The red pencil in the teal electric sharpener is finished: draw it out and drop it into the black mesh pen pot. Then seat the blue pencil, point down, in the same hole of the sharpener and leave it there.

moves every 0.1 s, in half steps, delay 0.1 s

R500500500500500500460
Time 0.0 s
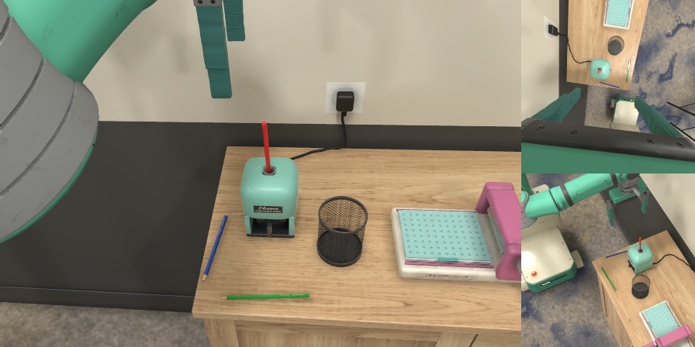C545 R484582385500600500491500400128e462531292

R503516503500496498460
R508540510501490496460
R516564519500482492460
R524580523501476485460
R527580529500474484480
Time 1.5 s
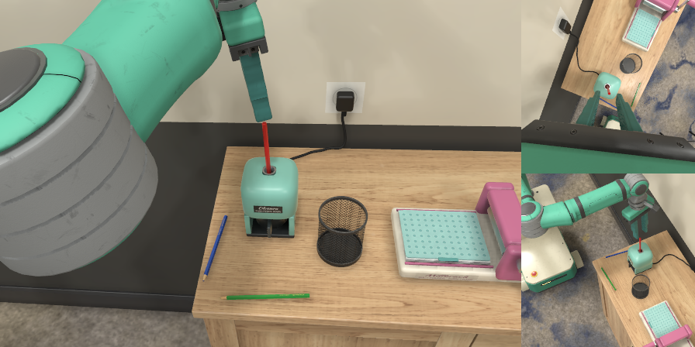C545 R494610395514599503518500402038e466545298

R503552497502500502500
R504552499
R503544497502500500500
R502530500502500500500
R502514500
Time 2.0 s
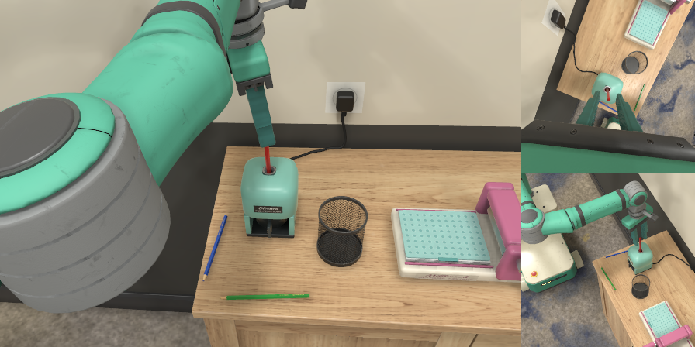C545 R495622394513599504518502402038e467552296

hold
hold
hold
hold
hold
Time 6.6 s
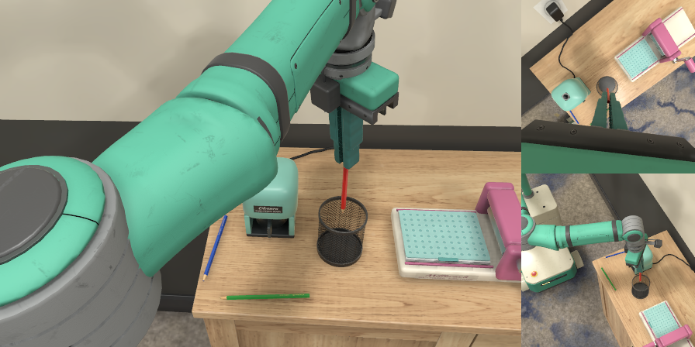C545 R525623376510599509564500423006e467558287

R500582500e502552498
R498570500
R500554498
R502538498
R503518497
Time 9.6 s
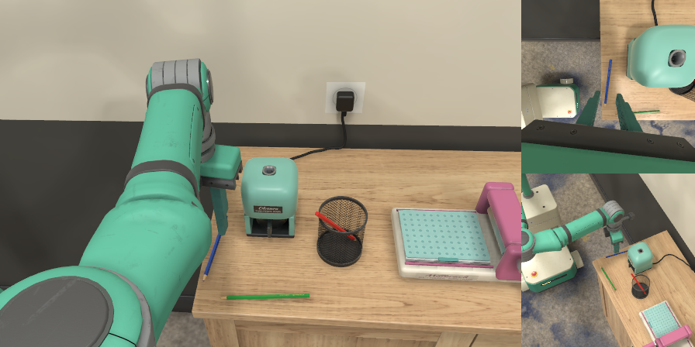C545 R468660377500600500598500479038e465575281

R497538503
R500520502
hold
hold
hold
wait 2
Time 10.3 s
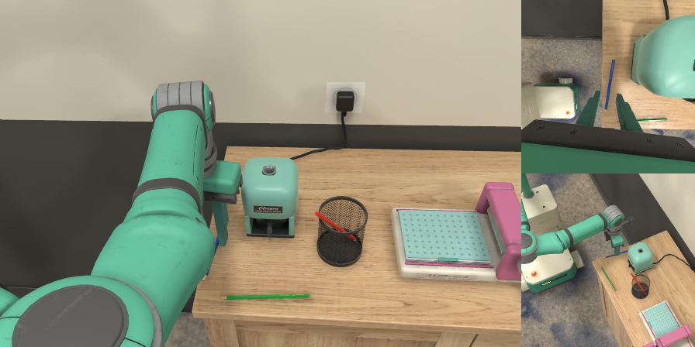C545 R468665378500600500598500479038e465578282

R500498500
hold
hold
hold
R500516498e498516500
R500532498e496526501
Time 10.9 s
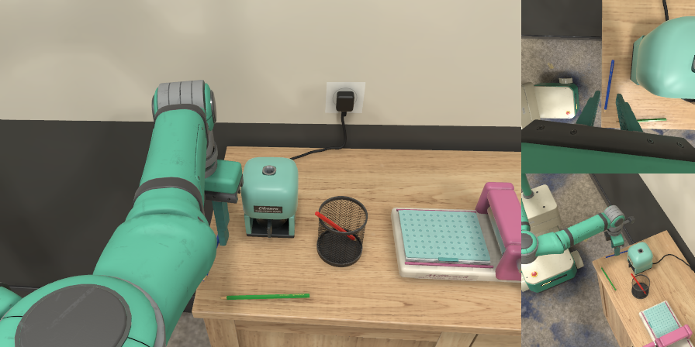C545 R468666377500600500598500479038e465579282

R500540498
R500538500
R500530502
R503520503
R502510502
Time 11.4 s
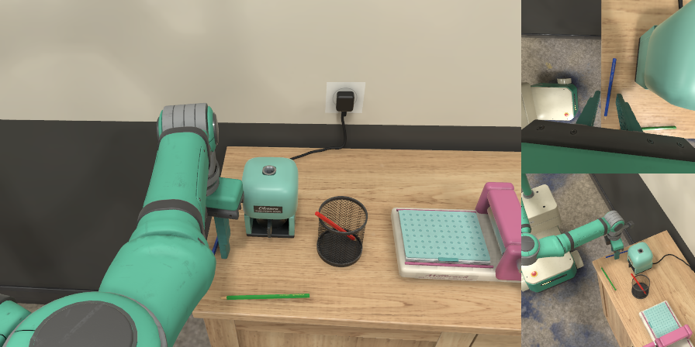C545 R468675377500600500598500479038e464584283

hold
hold
R498502498
R498502498
R500502498500500500462
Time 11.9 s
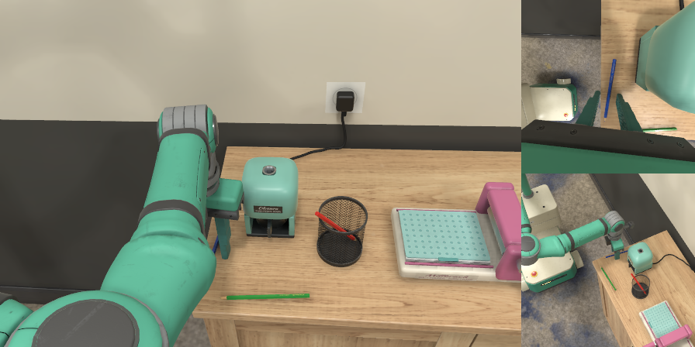C545 R468675378500600500598500479038e464584283

hold
hold
hold
R502498500
R502482500504500499500
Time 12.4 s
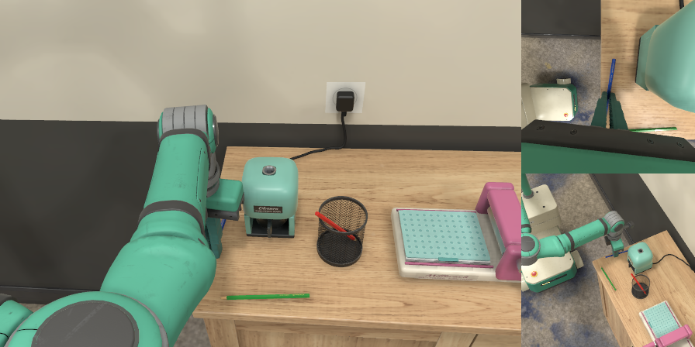C545 R468675377500600500598500479006e465584283

R503462503507502496500
R505444505515504495500
R505438505525504490500e484492438
R507438505530504489500
R508442507534504488500
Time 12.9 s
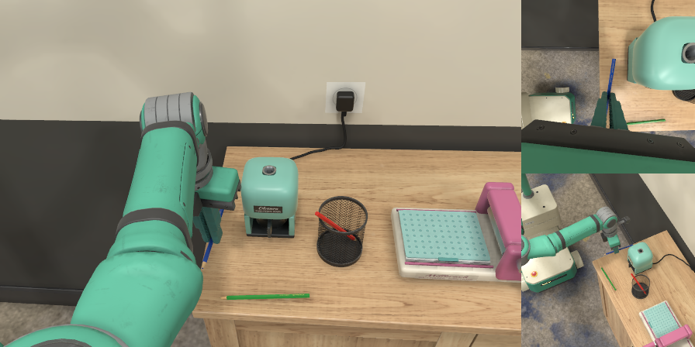C545 R469663378506599514597497476006e463580274

R508446507534506488500
R505448505536506486500
R506450507536506486500
R508454507534506488500e454544432
R508456508534504488500
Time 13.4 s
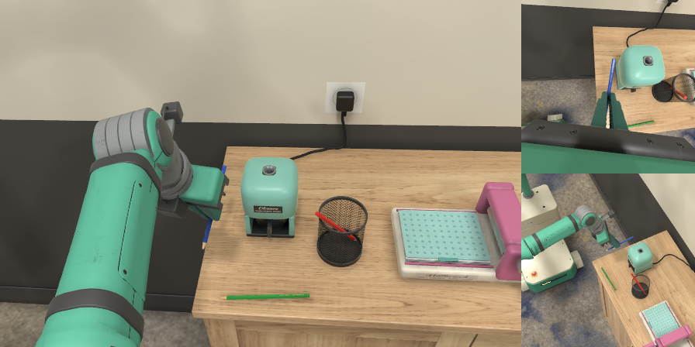C545 R471648380520587546595495469006e452587251

R508456508536506486500
R508456507536506486500
R508454507534506486500
R510456510534506486500
R513456512534506486500e446556469
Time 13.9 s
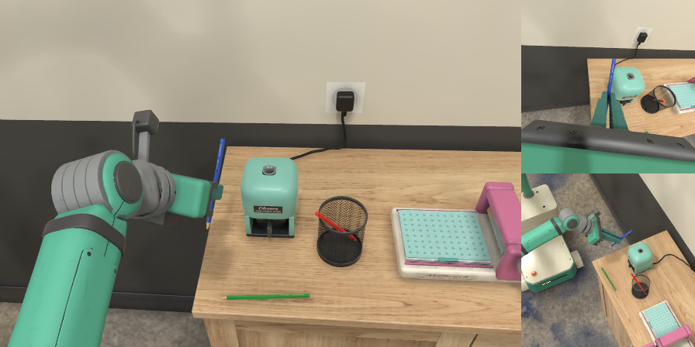C545 R473636382532565569592494462006e437602238

R513456513536504486500e451544472
R513454513536504486500e451554480
R515452513536506488500
R514452515534506488500
R524454517534506486500
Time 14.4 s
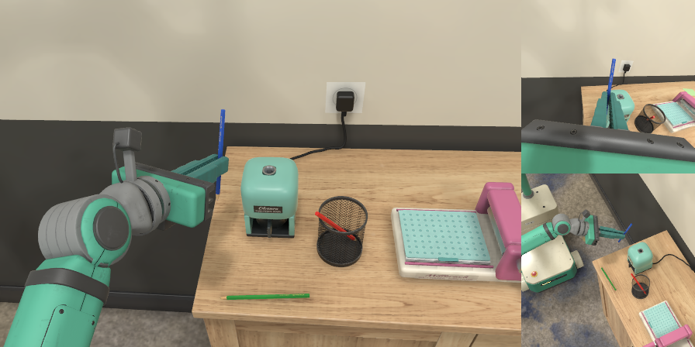C545 R477623386542536583590496457006e424618235

R535458519536506486500
R550472524536508486500
R560488530532508487500
R558506532526506490500
R550518530521504491500
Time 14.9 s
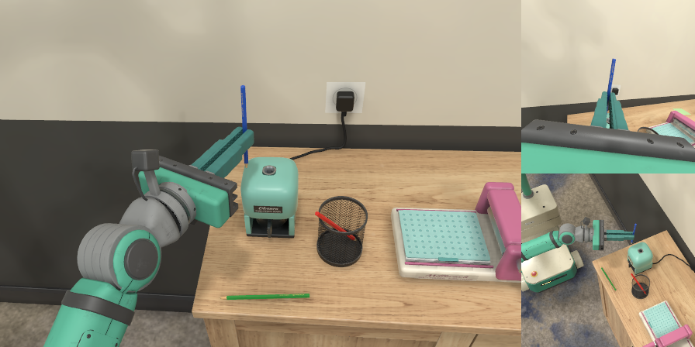C545 R490618393549506587587499451006e416638246

R534526523513502495500
R520528514
R508518507
hold
hold
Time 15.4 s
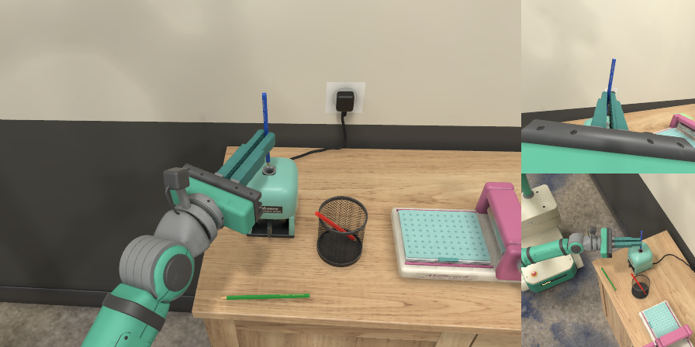C545 R495623396550500587587500450006e415643251

hold
R500506500
R500512500
R500518500
R500520500
R498524498
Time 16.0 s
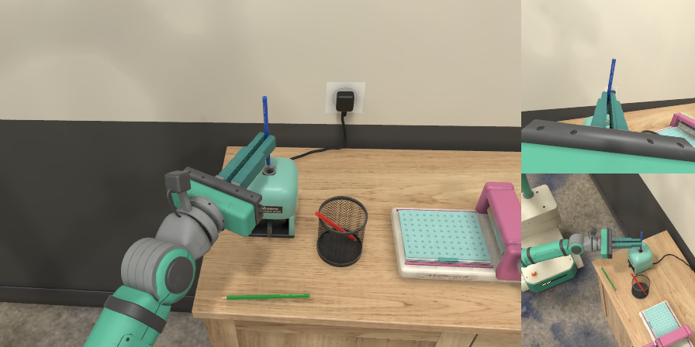C545 R496626396550500587587500450006e413643251

R500528500
R500528502
R500526502
R500522502
R500518500
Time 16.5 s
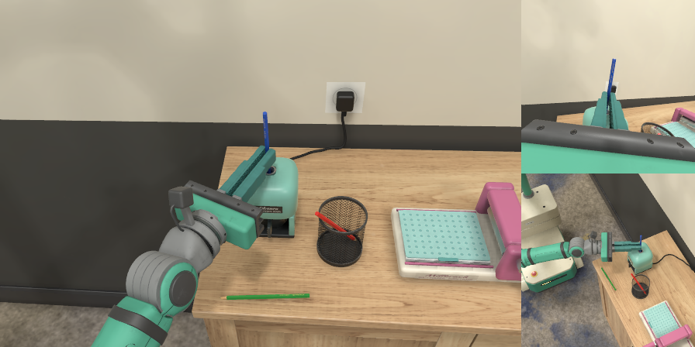C545 R496633396550500587587500450006e412645251

R498514500
R498512500
R498510498
R500508500
R500504500
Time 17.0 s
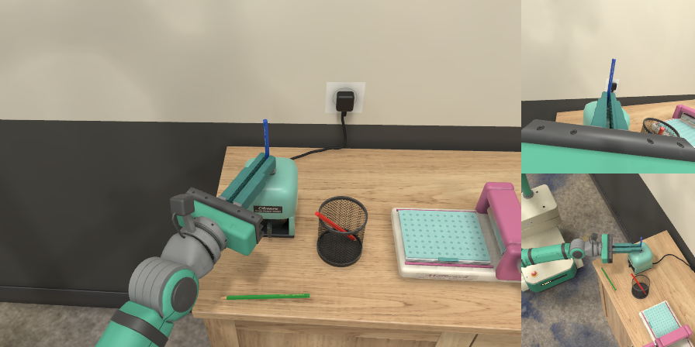C545 R495636396550500587587500450006e410646252

R500502500
hold
hold
R498500500498500500538
hold
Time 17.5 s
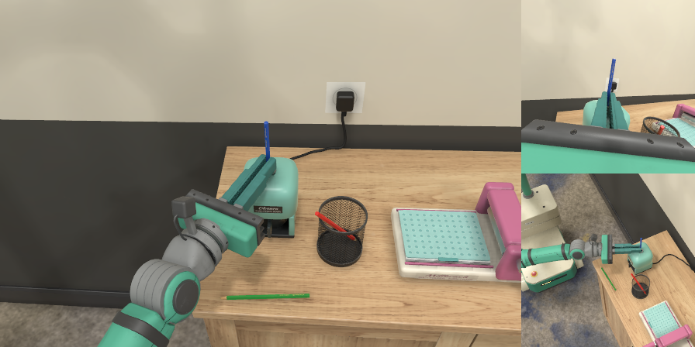C545 R495636396550500587587500450008e411645251

R500500500
hold
R500500498
R490496482
R480494464
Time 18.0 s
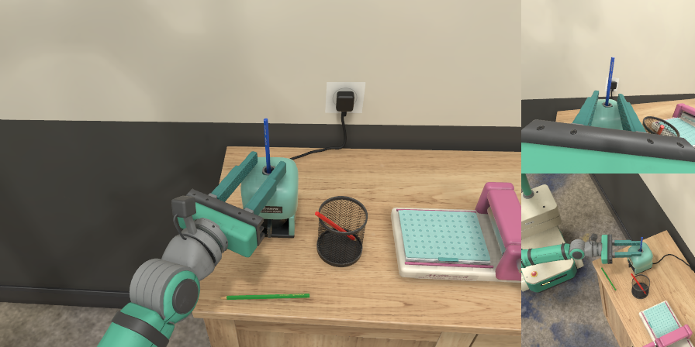C545 R495636396550500587587500450044e410645250

R469490441
R460488431
R460488429
R462490439
R471492451
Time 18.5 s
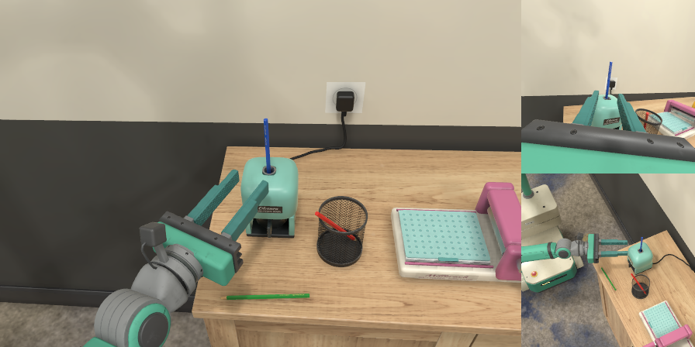C545 R486634379550500587587500450044e398639234

R480494466
R490496484
hold
hold
hold
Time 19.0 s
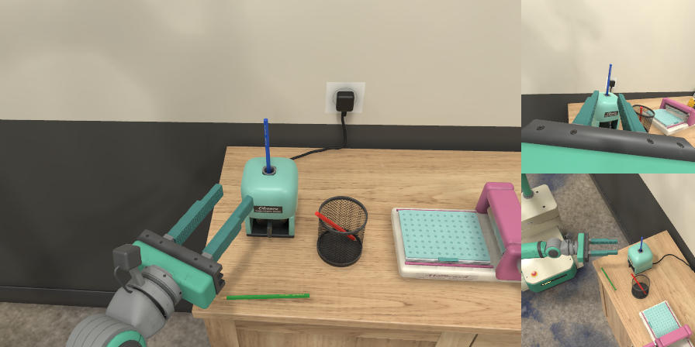C545 R482633373550500587587500450044e396636229

hold
hold
R502500500
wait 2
R500500500
hold
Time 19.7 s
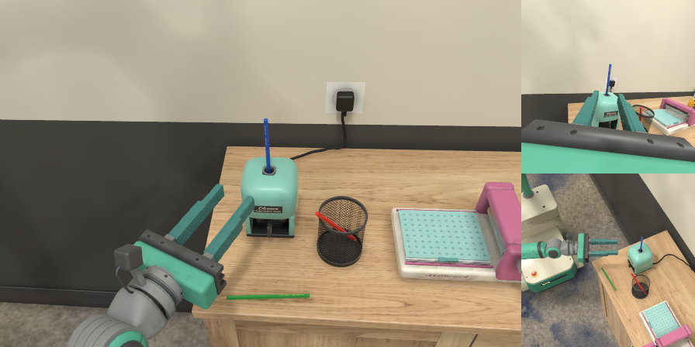C545 R482633373550500587587500450044e396635229

hold
hold
hold
hold
hold
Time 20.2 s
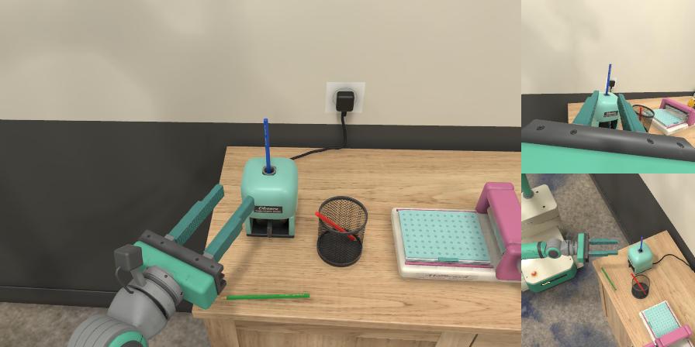C545 R482633373550500587587500450044e396635229

done
